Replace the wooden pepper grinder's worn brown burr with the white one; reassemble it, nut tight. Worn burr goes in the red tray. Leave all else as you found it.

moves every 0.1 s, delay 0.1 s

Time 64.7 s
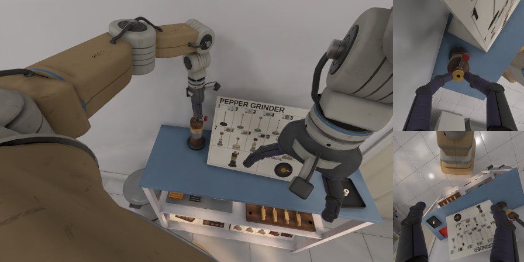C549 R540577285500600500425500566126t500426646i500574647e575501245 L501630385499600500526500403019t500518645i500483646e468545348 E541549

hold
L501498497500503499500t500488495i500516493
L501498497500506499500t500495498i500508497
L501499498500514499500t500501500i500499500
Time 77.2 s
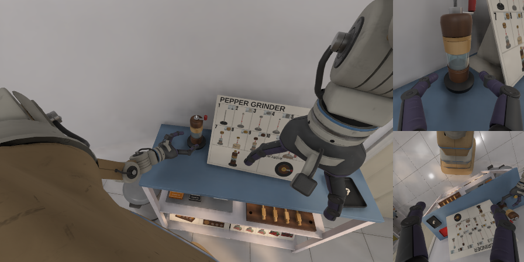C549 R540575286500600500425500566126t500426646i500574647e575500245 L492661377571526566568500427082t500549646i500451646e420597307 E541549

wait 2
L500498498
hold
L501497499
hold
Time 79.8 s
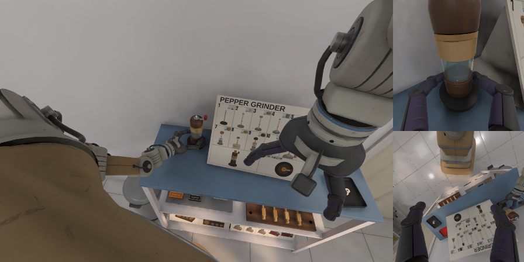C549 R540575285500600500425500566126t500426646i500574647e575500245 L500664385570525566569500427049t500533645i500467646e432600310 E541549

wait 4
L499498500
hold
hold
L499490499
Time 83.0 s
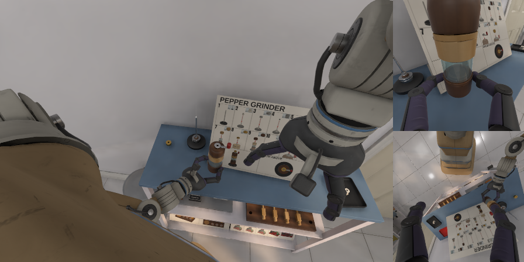C549 R540576286500600500425500566126t500426646i500574647e575500245 L519658342570525567569500427048t500532645i500468646e426605293 E541549

L511525485
L506515491
L503509495
L501506498
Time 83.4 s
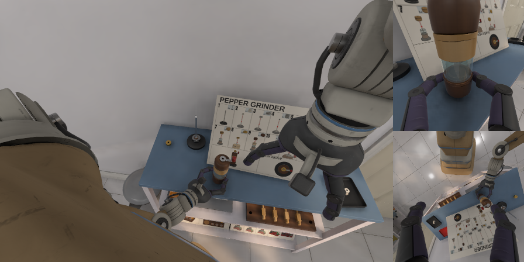C549 R540576286500600500425500566126t500426646i500574647e574500246 L524668337570525566569500427048t500532645i500468646e438609285 E541549

L500505499
hold
hold
hold
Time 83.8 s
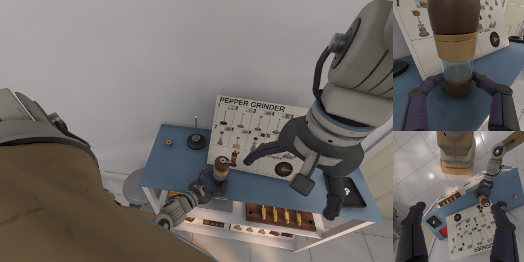C549 R540576286500600500425500566126t500426646i500574647e574500246 L524670337570526566569500427048t500532645i500467646e439609285 E541549

hold
Lt500476493i500535488
Lt500492499i500513498
Lt500501500i500499500
Lt500503500i500497500
Lt500505500i500495500
Lt500509500i500491500
hold
Lt500505500i500496500
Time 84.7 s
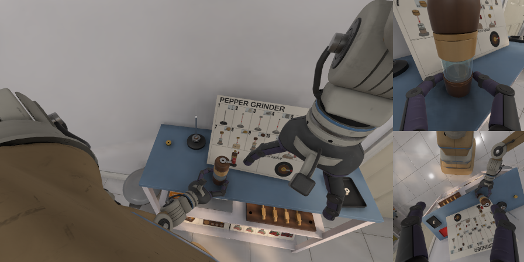C549 R540576286500600500425500566126t500426646i500574647e574500246 L524670337570526566569500427063t500540646i500460647e439609285 E541549

hold
hold
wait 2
L486495490500500501500t500488500i500512500
L470492484499500502500e467493501
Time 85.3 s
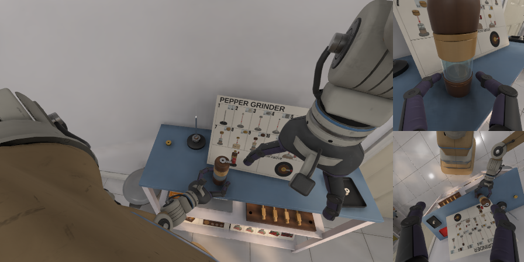C549 R540576286500600500425500566126t500426646i500574647e574500245 L521669336570527566569500427065t500541646i500459647e436609284 E541549

L458491492497500503500t500488500i500512500
L454490507496500504500t500498500i500503500
L458490527496500504500t500495499i500508499
L465490543496500504500t500498500i500502500
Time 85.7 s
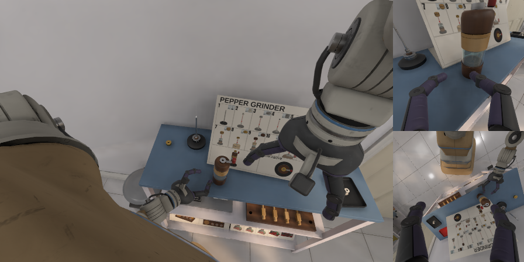C549 R540576286500600500425500566126t500426646i500574647e575500246 L504666339568534565569500427044t500530646i500470647e419602291 E541549

L475490553497500504500t500494499i500508498e480478539
L482489557497500504500t500499500i500502500
L488489560497500503500t500495499i500508498
L493490559497500503500t500501501i500498501
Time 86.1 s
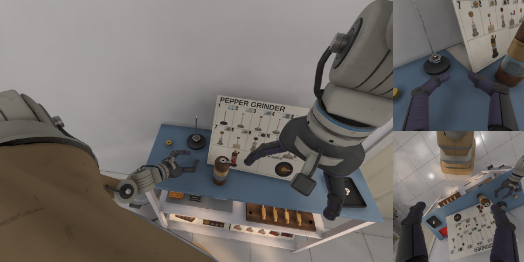C549 R540576286500600500425500566126t500426646i500574647e575500245 L496663362566540563569500427034t500526645i500476646e413594306 E541549

L498492554497500504500i500498501
L501495542497500503500
L501497523498500502500
L501497507
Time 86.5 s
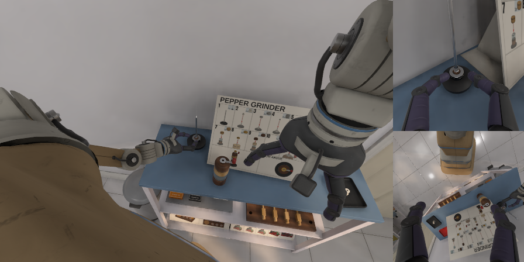C549 R540576285500600500425500566126t500426646i500574647e575500245 L495661380565545561569500427036t500527646i500474646e416590315 E541549

hold
L500498498
L501499499t500494500i500505500
L505502503
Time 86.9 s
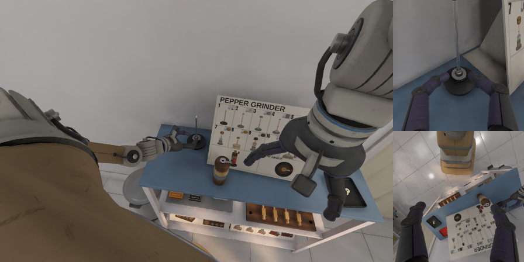C549 R540576285500600500425500566126t500426646i500574647e575500245 L496661381565545561569500427035t500526646i500475647e416590315 E541549

L510505507i500505500
L512506509t500494500i500505500
L511505509t500495500i500505500
L506503505t500495500i500505500
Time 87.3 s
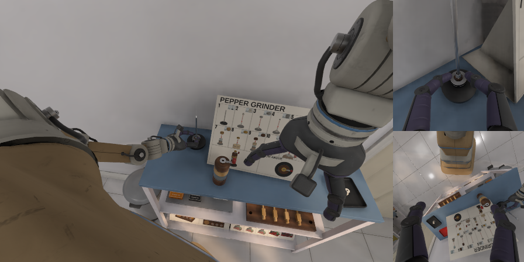C549 R540576285500600500425500566126t500426646i500574647e575500245 L500664384565545561569500427021t500518646i500481647e422593316 E541549

Lt500494500i500505500
Lt500495500i500505500
Lt500495500i500505500
Li500505500
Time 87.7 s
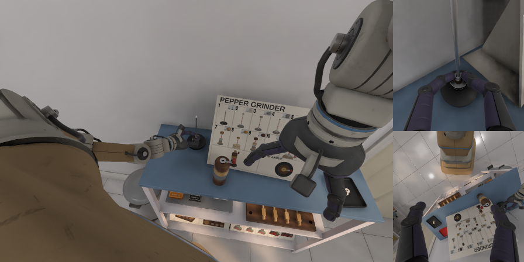C549 R540576285500600500425500566126t500426646i500574647e575500245 L500665385565545561569500427011t500513647i500486647e423594316 E541549

L501498499t500497499i500503499
Lt500494497i500509496
Lt500490495i500514493
Lt500490495i500514493
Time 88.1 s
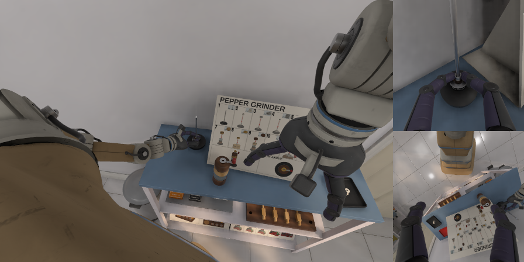C549 R540576285500600500425500566126t500426646i500574647e575500245 L500665385565546561569500427008t500512646i500487646e423594316 E541549

Lt500490496i500515494
L500495499
L500481499e490489508
L499466499
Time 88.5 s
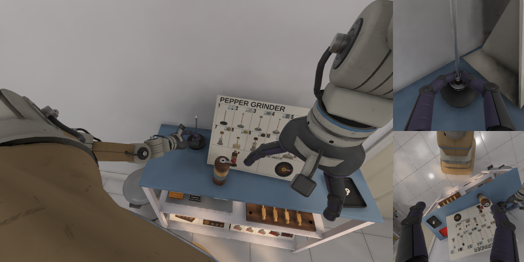C549 R540576285500600500425500566126t500426646i500574647e575500245 L500662385565546561569500427008t500511646i500487646e421592317 E541549

L499453499
L500446499
L500442499
L500444498
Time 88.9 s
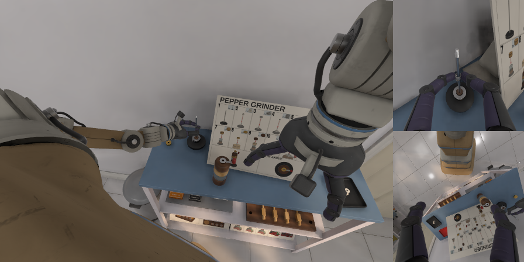C549 R540576285500600500425500566126t500426646i500574647e575500245 L500641385564546561569500428008t500511646i500487646e411580322 E541549

L500450497500500500500e484467514
L498461494
L494483487500498500500
L490505479500496500500
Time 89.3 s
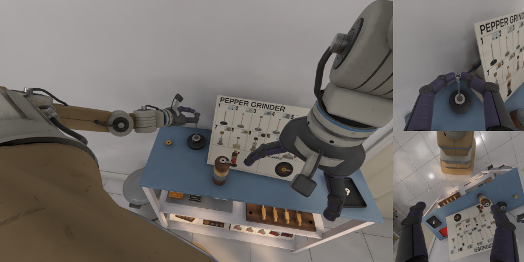C549 R540576285500600500425500566126t500426646i500574647e575500245 L499626382563546562570500428008t500511646i500487646e405569325 E541549

L488527475500496499500
L489541476501497499500
L491548480501497500500
L493550483501497500500
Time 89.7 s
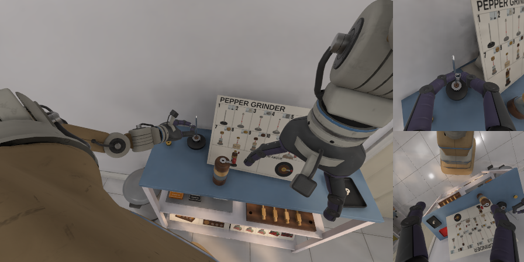C549 R540576285500600500425500566126t500426646i500574647e575500245 L495639375561546565573500432008t500511646i500487646e405576320 E541549

L495552486500497500500
L496552488500497500500e523531481
L497550491500497500500
L499545493
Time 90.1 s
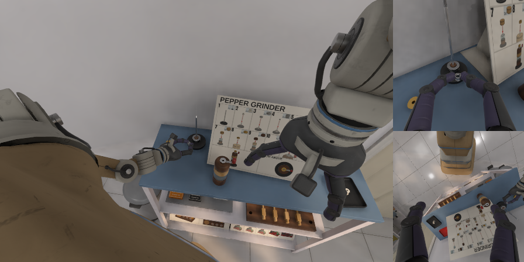C549 R540576285500600500425500566126t500426646i500574647e575500245 L493664370558545568576500435008t500511646i500487646e415593308 E541549

L499532496500498501500
L499518498
L499507499
hold
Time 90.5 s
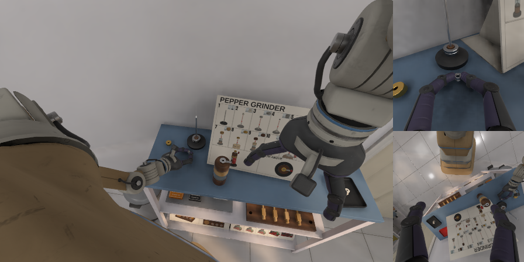C549 R540576286500600500425500566126t500426646i500574647e575500245 L492674369557545569577500436008t500511646i500487646e421599304 E541549

hold
Lt500493497i500511496
Lt500497499i500504499
Lt500501500i500499500
Lt500503500i500497500
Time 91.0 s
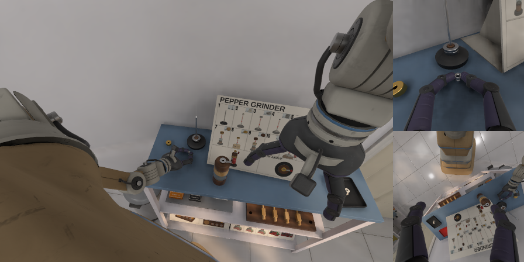C549 R540576286500600500425500566126t500426646i500574647e575500245 L492674369557546569577500436009t500512646i500486647e421599305 E541549

Lt500506500i500495500
Lt500511500i500492499
Lt500511500i500494500
Lt500510500i500497500
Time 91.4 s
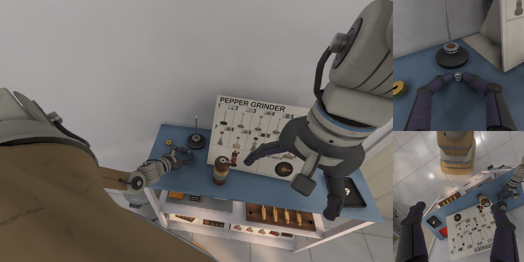C549 R540576286500600500425500566126t500426646i500574647e575500245 L492674369557546569577500436024t500520646i500480646e421599305 E541549

hold
Lt500504500
Lt500499500i500504499
Lt500494499i500509497
Li500507498
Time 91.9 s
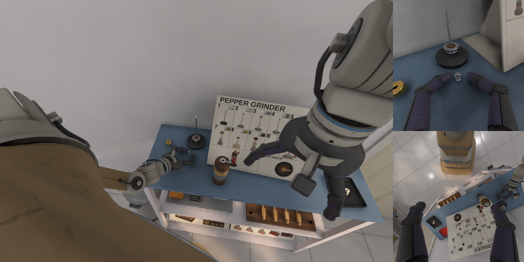C549 R540576286500600500425500566126t500426646i500574647e575500245 L492674369557546568577500436029t500525646i500480646e421599305 E541549

L500497499500501500500i500504499
L498491499500502500500t500503501i500495501
L496485501500504500500t500513501i500484502
L499479512500505500500t500518501i500477502
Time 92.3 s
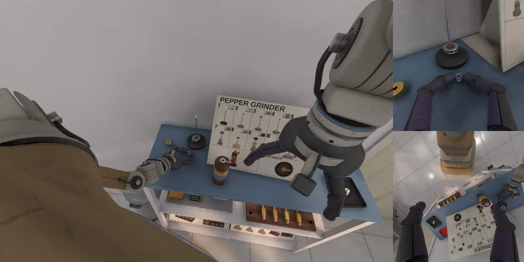C549 R540576286500600500425500566126t500426646i500574647e575500245 L492673369558546567576500435022t500522645i500484645e418597306 E541549

L504476523500506500500t500515500i500480501
L510482528500506500500t500508500
L512490524500506500500
L508496514i500498500
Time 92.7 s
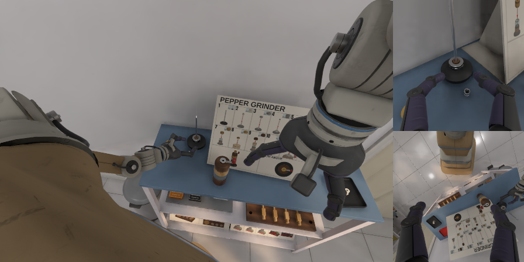C549 R540576286500600500425500566126t500426646i500574647e575500245 L494666378563546562570500429059t500538646i500463647e418592314 E541549

hold
hold
hold
hold
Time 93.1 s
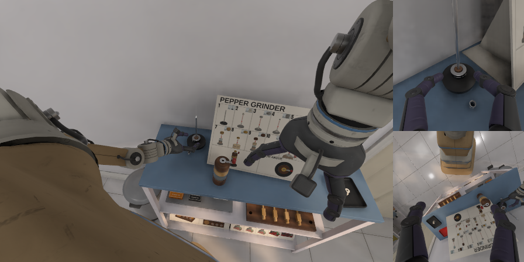C549 R540576285500600500425500566126t500426646i500574647e575500245 L495665380564546561569500427061t500539646i500462647e419592315 E541549

hold
L501498498
L502498498
hold
L500499499
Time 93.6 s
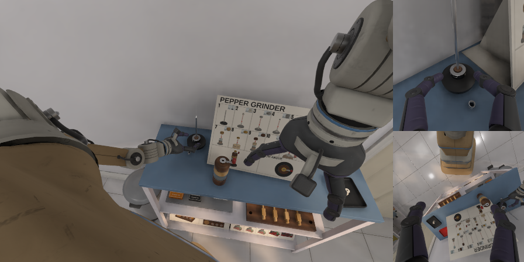C549 R540576285500600500425500566126t500426646i500574647e575500245 L496665380564546561569500427061t500539646i500462647e419592315 E541549

hold
L500498499
L503499501t500495500i500505500
L506503505
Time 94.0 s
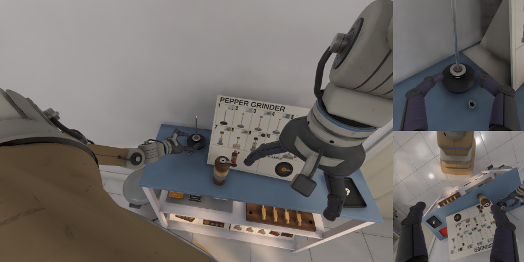C549 R540576285500600500425500566126t500426646i500574647e575500245 L496666381564546561569500427059t500538646i500462647e419592315 E541549

L509505508t500495500i500505500
L511506509t500495500i500505500
L508504507t500495500i500505500
L504501503t500495500i500505500
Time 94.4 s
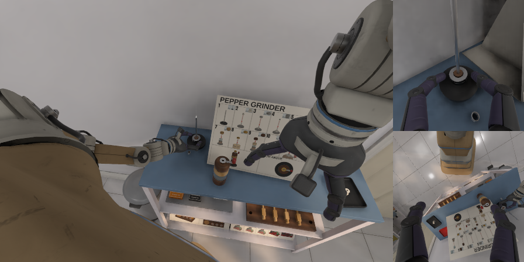C549 R540576285500600500425500566126t500426646i500574647e575500245 L500669385565546561569500427047t500531646i500468647e426595315 E541549

Lt500495500i500505500
Lt500495500i500505500
L500498498t500495500i500505500
Lt500495500i500505500
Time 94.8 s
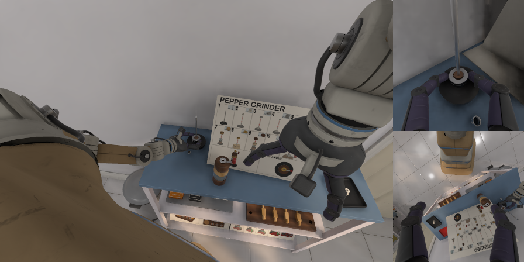C549 R540576285500600500425500566126t500426646i500574647e575500245 L500669385565546561569500427037t500526646i500473647e426595316 E541549

Lt500501500i500505500
Lt500496499i500507498
Lt500492497i500513495
Lt500486496i500518494
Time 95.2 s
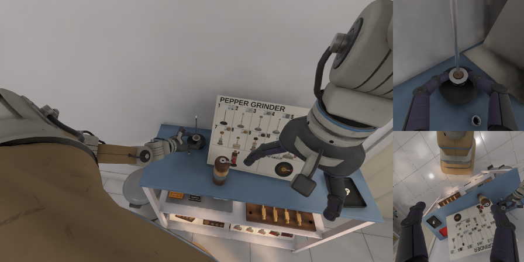C549 R540576285500600500425500566126t500426646i500574647e575500245 L500669385564546561569500427033t500525646i500476647e426595316 E541549

Lt500487496
L500490499e495494506
L500475499e484485510
L500459499i500518494
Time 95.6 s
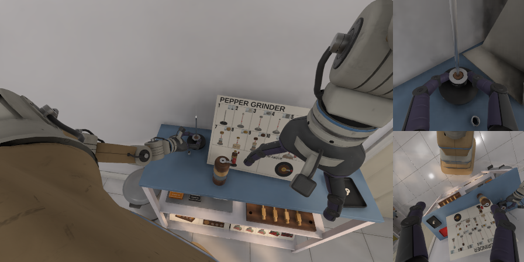C549 R540576285500600500425500566126t500426646i500574647e575500245 L500664385564546561569500427031t500524646i500476646e423592318 E541549

L500450498
L500445498
L500443499
L501446499
